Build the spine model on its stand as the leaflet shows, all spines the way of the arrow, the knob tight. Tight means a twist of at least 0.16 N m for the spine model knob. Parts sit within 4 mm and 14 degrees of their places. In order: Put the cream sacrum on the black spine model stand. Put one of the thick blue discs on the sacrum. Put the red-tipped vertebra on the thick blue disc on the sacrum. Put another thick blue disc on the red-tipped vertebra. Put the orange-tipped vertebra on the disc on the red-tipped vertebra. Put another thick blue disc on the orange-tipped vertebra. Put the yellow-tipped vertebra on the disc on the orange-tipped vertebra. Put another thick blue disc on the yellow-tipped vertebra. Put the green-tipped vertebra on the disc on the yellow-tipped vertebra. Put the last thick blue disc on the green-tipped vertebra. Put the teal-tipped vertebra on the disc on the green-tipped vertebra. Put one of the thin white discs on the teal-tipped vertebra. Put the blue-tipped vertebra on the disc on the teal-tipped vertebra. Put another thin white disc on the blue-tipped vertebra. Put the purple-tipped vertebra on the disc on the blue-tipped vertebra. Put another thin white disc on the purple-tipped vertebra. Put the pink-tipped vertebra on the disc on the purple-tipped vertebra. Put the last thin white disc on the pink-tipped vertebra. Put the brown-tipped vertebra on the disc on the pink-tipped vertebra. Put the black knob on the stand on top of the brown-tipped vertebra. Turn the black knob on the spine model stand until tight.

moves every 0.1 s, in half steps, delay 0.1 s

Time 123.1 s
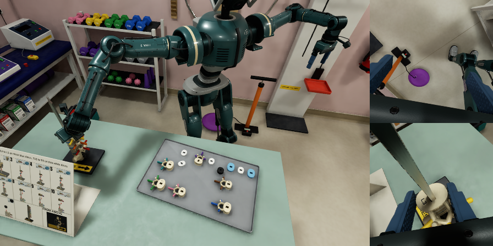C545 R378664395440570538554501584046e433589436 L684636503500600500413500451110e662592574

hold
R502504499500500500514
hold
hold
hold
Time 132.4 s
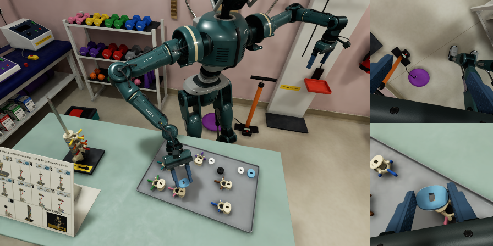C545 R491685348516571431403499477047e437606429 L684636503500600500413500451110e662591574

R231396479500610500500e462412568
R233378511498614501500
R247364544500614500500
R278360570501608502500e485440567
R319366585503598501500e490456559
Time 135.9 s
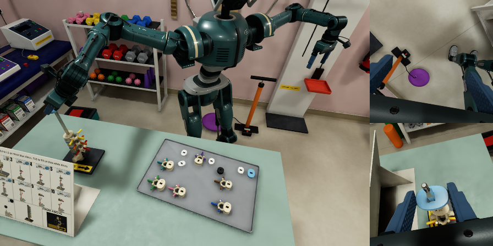C545 R378631395430570513519500598047e429577460 L683636503500600500413500451110e662592574

R502598499
R502598499
R500592500
R500582500
R500560500
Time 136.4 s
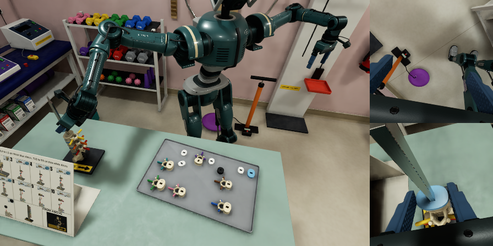C545 R378656395430570513519500598047e428583454 L683636503500600500413500451110e662591574

R502538499
R502518499
hold
hold
R500502500500500500514
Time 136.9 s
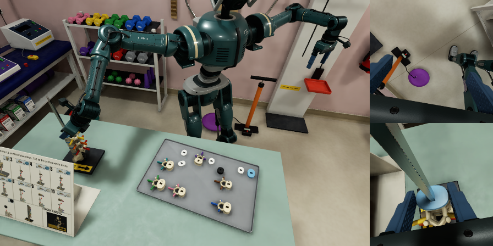C545 R378661395430570513519500598047e428585451 L684636503500600500413500451110e662591574

hold
hold
hold
R507488501
R518474501500502500500e497496514
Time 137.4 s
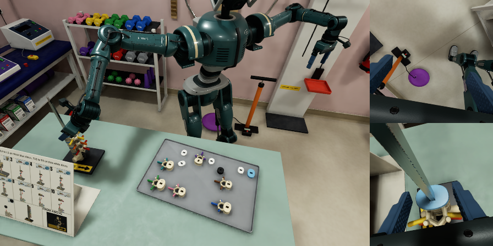C545 R379661395430570513519500598061e428585452 L683636503500600500413500451110e662592574

R532454499
R549436497
R558436493501492502500
R564458486501478502500
R565486475501462502500
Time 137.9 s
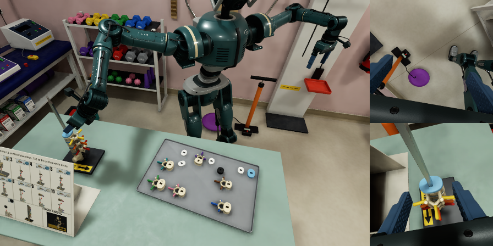C545 R391647393429570508512500599061e428580458 L684636503500600500413500451110e662592574

R562508467501452502500
R561520465499444503500
R559522466499442503500e500494520
R559522466500442500500e499496518
R559522466500442500500e500494515
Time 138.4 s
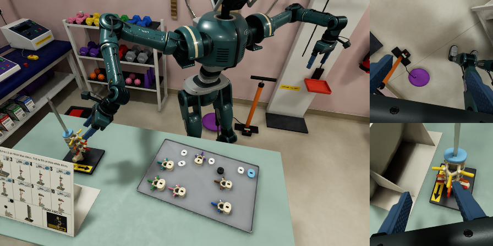C545 R407651384432568474464500593061e428578462 L683636503500600500413500451110e662592574

R558522469498442501500e501490517
R559522471498442501500e500494515
R557520471500442500500e501494513
R556522472500442500500e500498511
R554524475500444500500e499502509
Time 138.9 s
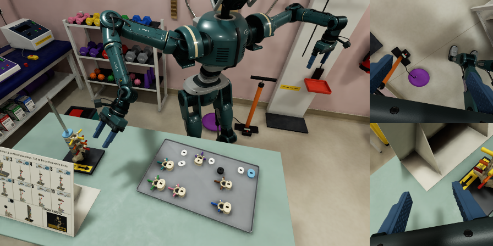C545 R422657376454567442422499562061e428576465 L683636503500600500413500451110e662592574

R556524474500442500500
R557524476500442500500
R556526478500442500500
R554528479499442498500
R557528480499442498500
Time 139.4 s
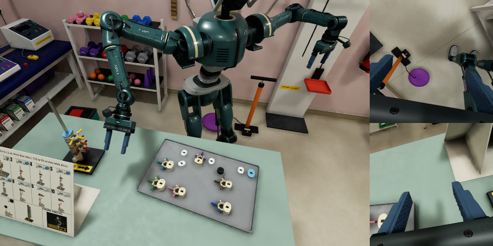C545 R436663370485567428402499520061e428577465 L684636503500600500413500451110e662592574

R556528483500442500500
R556530483502442499500
R556532483502442499500
R558536484502442499500
R559536486500442500500
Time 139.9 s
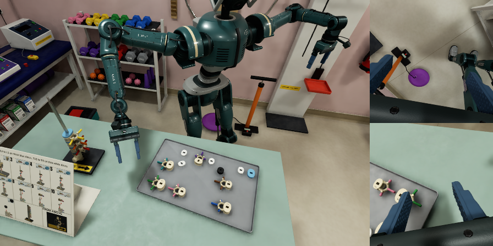C545 R452672365527568432407499462061e427584457 L683636503500600500413500451110e662592574

R558538488500444500500
R558540488501444502500
R558542488503444501500
R561546489503442501500
R561548489501442502500
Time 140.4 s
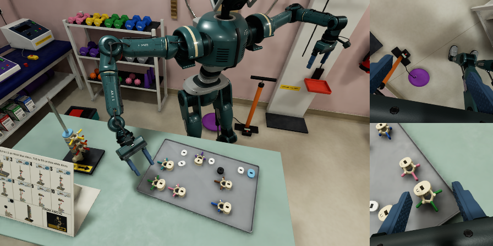C545 R467683362557570456439499421061e430595442 L683636503500600500413500451110e662592574

R555546492501448502500
R547540493501458502500
R536530493501468502500
R526522495501478502500
R514512496501486502500
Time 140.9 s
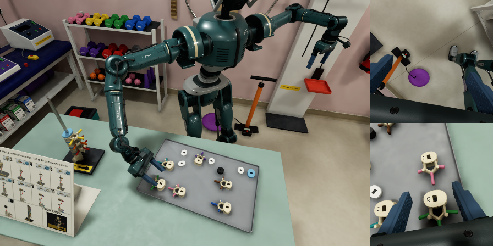C545 R479693360567571479471499404061e436606429 L684636503500600500413500451110e662592574

R506504498
R502500499
hold
hold
R500512500500506500500
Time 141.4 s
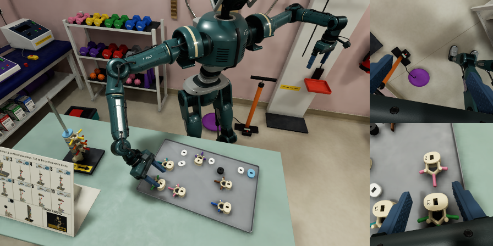C545 R479693360567571481473499404061e437607428 L684636503500600500413500451110e662592574

R502526499500510500500
R503538501500510500500
R502542499500510500500
R502540499
R500536500
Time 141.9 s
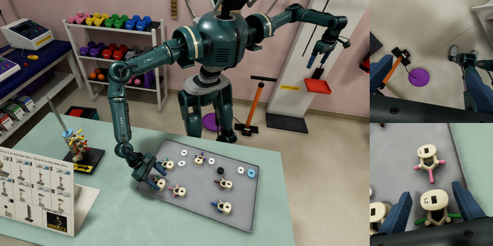C545 R480702359566571476466499406061e439611426 L683636503500600500413500451110e662592574

R500532500
R500528500500502500500
R500516500
hold
R500500500
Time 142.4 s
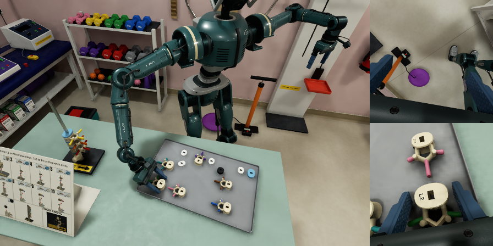C545 R480708359566571475465499406061e441614424 L683636503500600500413500451110e662592574

R502500499500500500493
hold
R500500500500500500493
hold
R500500500500500500493
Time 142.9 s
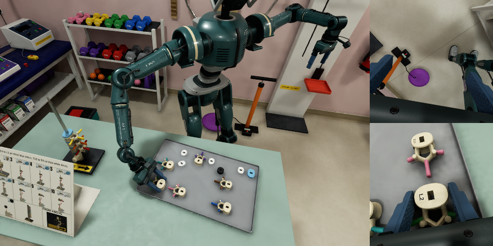C545 R480708359566571475465499406049e441614424 L683636503500600500413500451110e662592574

hold
R500500500500500500493
hold
R500498500500500500493
R500482500500500500504
R499464498
R499450498
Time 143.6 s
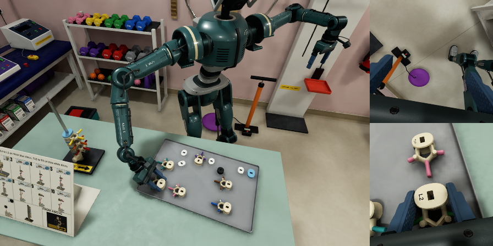C545 R480706359566571475465499406044e440612425 L683636503500600500413500451110e662592574

R500444500
R500448500
R500458500
R501476502
hold
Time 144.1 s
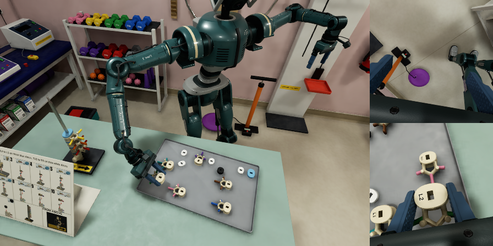C545 R480693359566571475465499406044e436605430 L683636503500600500413500451110e662592574

R500500500
hold
R500498500
R493490505499504498500
R484478509498510494500
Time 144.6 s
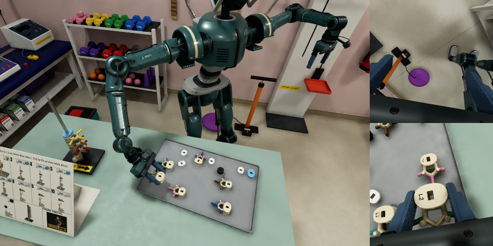C545 R480693359566571475465500406044e435605430 L683636503500600500413500451110e662592574

R472460516496518491500
R461444521493526488500
R447430524492534486500
R437420525491542484500
R432416520490550487500
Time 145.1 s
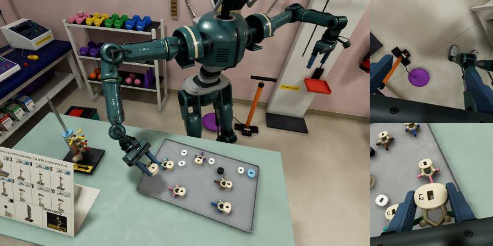C545 R472681364565564459448499415044e430595441 L683636503500600500413500451110e662592574

R430418514491554489500
R430422510492554491500
R430428508493556494500
R432434503495556498500
R433438500495556498500
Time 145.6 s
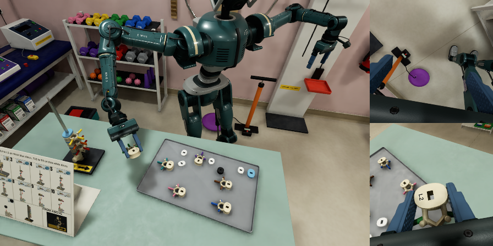C545 R451659368539554425411499454044e426583470 L683636503500600500413500451110e662592574

R435442499497556499500
R435444501500556500500
R437448501500556500500
R437450501502558499500
R436454503504558500500e502496510
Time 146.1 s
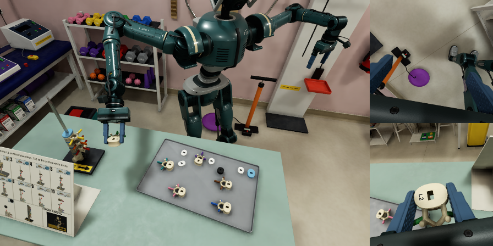C545 R434644369497552415400500503044e428581482 L684636503500600500413500451110e662592574

R437456505504556500500e501496497
R440456506504556500500e500492489
R441460510506556500500e501488476
R443460513506558498500e500490470
R443460515505558496500e500492465
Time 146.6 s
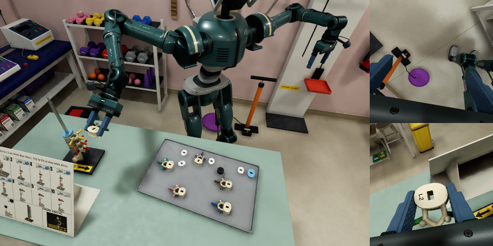C545 R420633370460556427412500548044e428579480 L683636503500600500413500451110e662591574

R444460517507558495500e500494463
R446462521507556495500
R447462524507556495500
R449462528504556494500
R451462534503556492500
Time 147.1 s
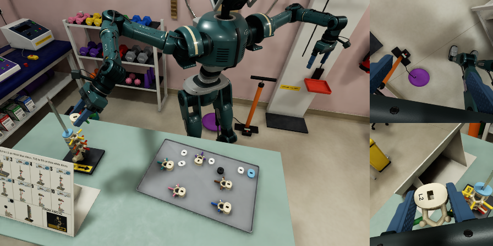C545 R405622376431562462452500588045e428577469 L683636503500600500413500451110e662592574

R451460538503558492500
R451462543503556492500e501504467
R453462544501554493500
R459466541500546494500
R467472536500538494500
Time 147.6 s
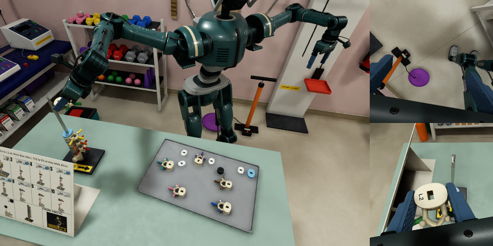C545 R392612387427568500500501600045e429577462 L683636503500600500413500451110e662592574

R477480527500528496500
R487486516501518497500
R494494507
R499498503
hold
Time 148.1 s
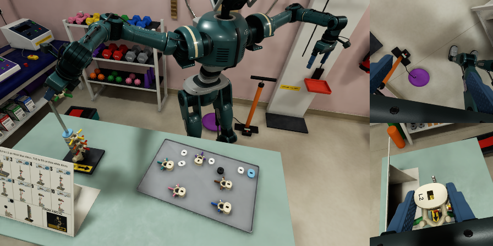C545 R388608392431571513518500598045e429576460 L683636503500600500413500451110e662592574

hold
R482500503500502500500
R465500509
R455502512
R456502514
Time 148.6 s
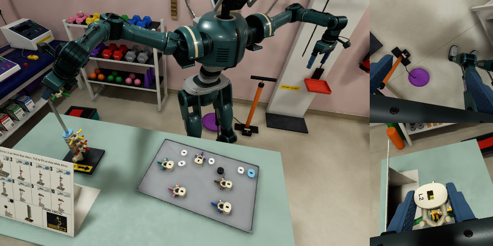C545 R385608393431571514519500598045e429576460 L684636503500600500413500451110e662592574

R469504509
R486510504
R498514501
R500514500
R500516500
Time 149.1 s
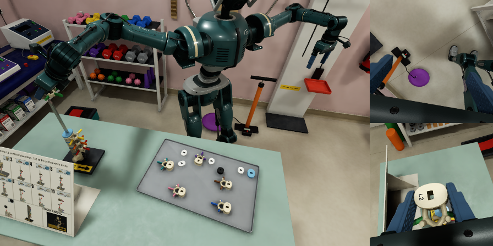C545 R378610395430571514519500598045e429577462 L683636503500600500413500451110e662592574

R500520500
R502524499
R502524499
R500526500
R500530500
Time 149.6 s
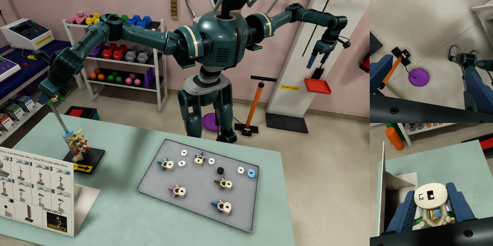C545 R378616395430570513519500598045e428578462 L683636503500600500413500451110e662592574

R500542500
R500556500
R500576500
R502590499
R502598499
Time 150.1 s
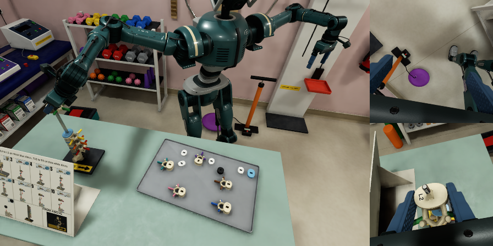C545 R378631395430570514519500598045e427581460 L684636503500600500413500451110e662592574

R500598500e497526482
R500592500e497528482
R500582500
R502560499
R502538499
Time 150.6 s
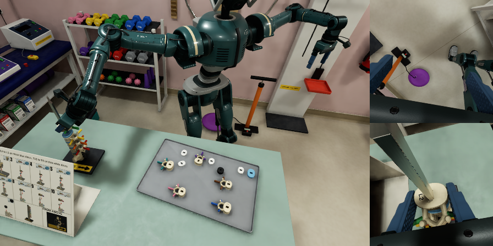C545 R378655395430570513519500598045e427587455 L683636503500600500413500451110e662592574

R500518500
hold
hold
hold
R500502500500500500514
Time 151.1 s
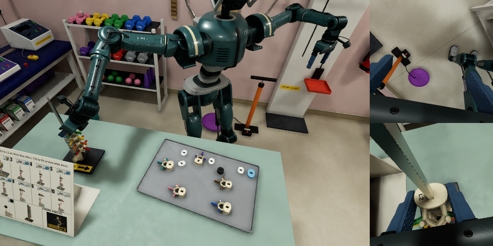C545 R378658395430570513519500598045e427587454 L684636503500600500413500451110e662592574

hold
hold
hold
R504492500
R513480501500502500500
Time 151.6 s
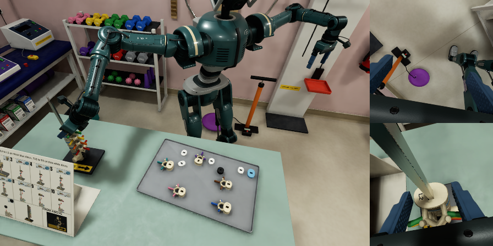C545 R378658395430570513519500598059e427587455 L683636503500600500413500451110e662592574

R526464500
R539446501500502500500
R549440499
R559444497501502502500
R567460493
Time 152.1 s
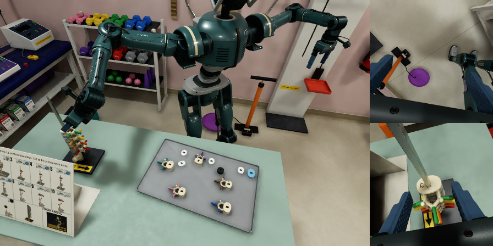C545 R389645395430570514520501598059e427584458 L684636503500600500413500451110e662592574

R573478488
R568494486
R552500489
R530500494
hold
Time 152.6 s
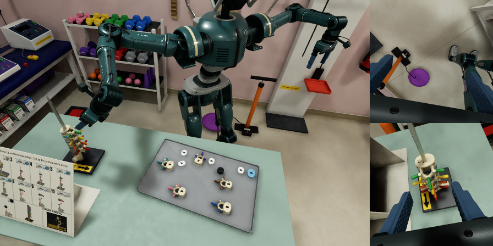C545 R404642392430570515521501598059e428584455 L684636503500600500413500451110e662592574

hold
hold
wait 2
R504504494501498497500
R514516481502490495500e500514489
R529532462506476493500e501520478
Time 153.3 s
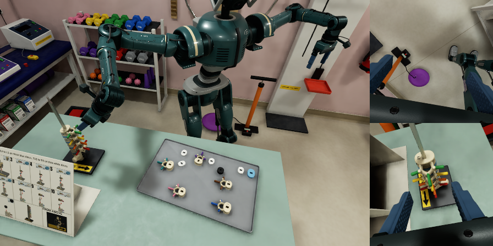C545 R405644390431571513518499598059e428586454 L683636503500600500413500451110e662592574

R548550443511462489500e504524468
R569566427513450486500e507532456
R591580413514438481500e513538444
R618588404516426480500e517546438
R645596402516416480500
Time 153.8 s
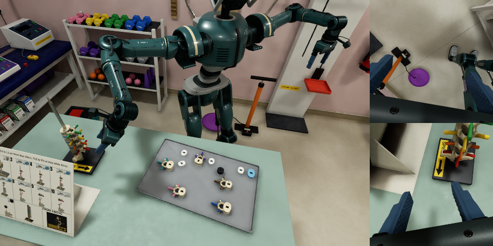C545 R425662370440580491469488594059e430595441 L683636503500600500413500451110e662592574

R676598404515408479500
R701600417513400479500
R728594429509392481500
R746584450505388481500
R760572472500388480500e567556433
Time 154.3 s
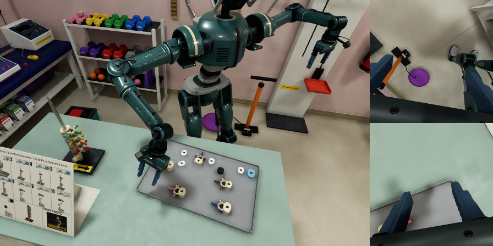C545 R479686349479590461405491531059e442610421 L683636503500600500413500451110e662591574

R764558499494390481500e575552436
R763540521490392481500e580548442
R747526545486398482500e578546454
R731512563483406481500e577540461
R706504576481416480500
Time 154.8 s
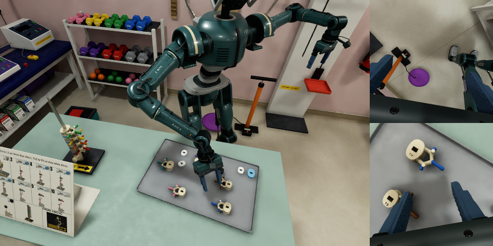C545 R539696353528586458414503448059e459620409 L684636503500600500413500451110e662591574

R677494579481426480500
R648488576481438482500
R616486568485450485500
R584488554488462488500
R552492536492476491500
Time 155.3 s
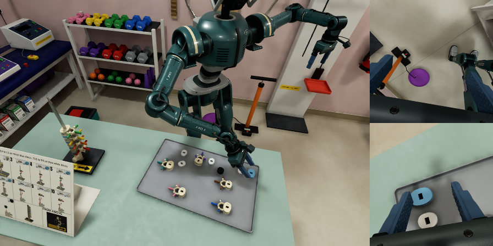C545 R581694373563573472460500408059e478628402 L684636503500600500413500451110e662592574

R525496518498488494500
hold
hold
hold
R498516501
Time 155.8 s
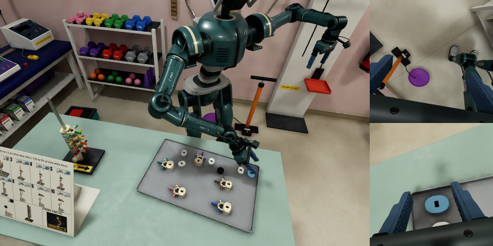C545 R585694375566571475465500406059e479629401 L683636503500600500413500451110e662592574

R500532500
R500542500
R500540500
R498540501
R500534500
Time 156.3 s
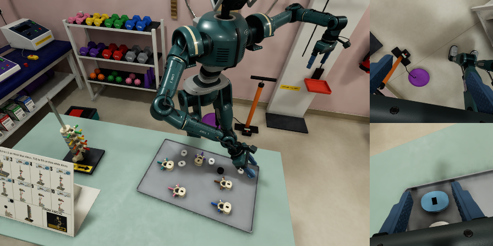C545 R584703375566571475465500406059e481633403 L683636503500600500413500451110e662592574

R500532500
R500526500
R500516500
hold
hold
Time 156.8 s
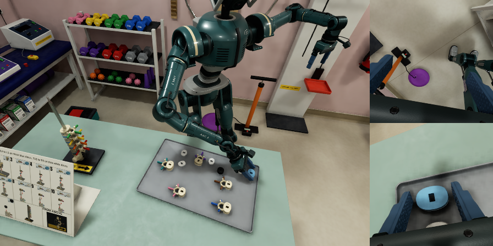C545 R584709375566571475465500406059e483636404 L683636503500600500413500451110e662592574

R498500501498500501495
hold
R500500500500500500500
R502498499500500500495
R502498499500500500500
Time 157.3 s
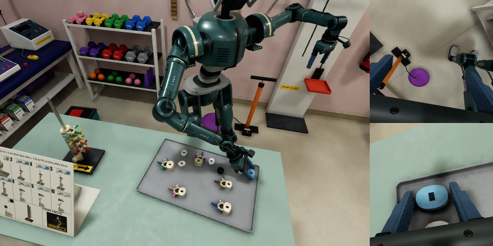C545 R584709375566571475465499406049e483636404 L683636503500600500413500451110e662592574

R500500500500500500495
hold
hold
R500498500
R500482500500500500495
R500462500
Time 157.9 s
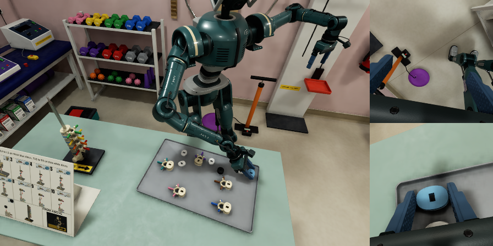C545 R584707375566571475465499406047e483635403 L684636503500600500413500451110e662592574

R496444502
R493432503
R486424504
R479422507
R473418509
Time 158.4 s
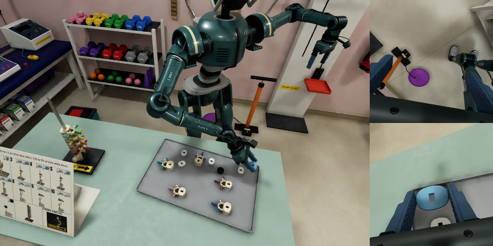C545 R582689376566571474465499406047e476626402 L684636503500600500413500451110e662592574

R472418512
R472418512
R472418510
R472418510
R473422509
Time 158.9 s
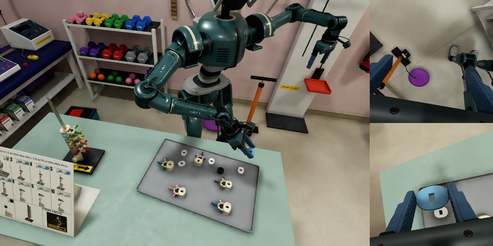C545 R575670379566571474465499406047e467616403 L684636503500600500413500451110e662592574

R478436509
R485454506
R493476503
hold
R500500500
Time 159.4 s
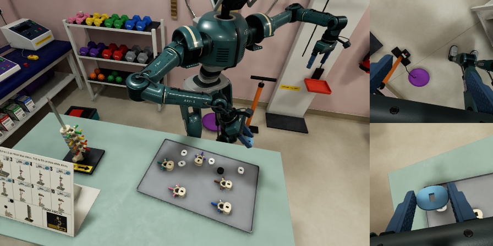C545 R570657380566571475465499406047e461610405 L683636503500600500413500451110e662592574

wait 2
R495502493500504500500
R481504482500510500500
R460510463500520500500e477508516
R437514444500532500500e467510525
R411518429500544500500
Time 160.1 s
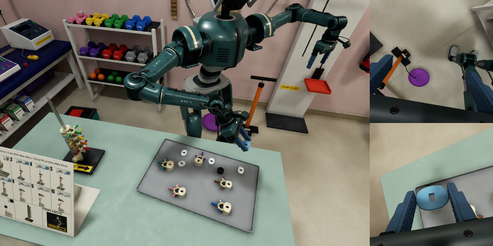C545 R563659373562571466452499412047e456611409 L684636503500600500413500451110e662592574

R388520419500552500500
R362522415500562500500
R339518418500570500500
R314512425500576500500
R285506433500586500500
